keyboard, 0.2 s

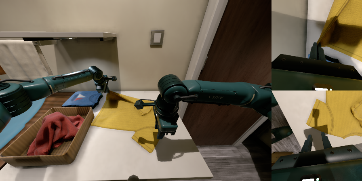R 92 329 225, -1 100 9, -3 -9 100, 32. L -208 350 572, 4 85 52, -7 52 -85, 2. Base. Head -1 31. Camera 428, 0 52 85, 100 0 0

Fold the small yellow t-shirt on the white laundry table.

L> d1 r1 x1
